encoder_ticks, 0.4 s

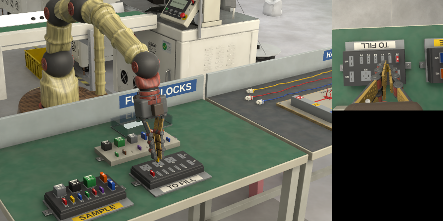R joints -14 13 52 45 0 57 0, 750 177 91, 22 5 -97, 23 -97 0, 4. Torso joints 51. Base. Camera 2072 -308 848, -85 33 -40, 35 93 2
1891,2192,2635,2557,2048,2702,2050,4,51,0,0,2048

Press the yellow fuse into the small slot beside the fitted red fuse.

1899,2240,2621,2530,2053,2689,2040,0,51,0,0,2048
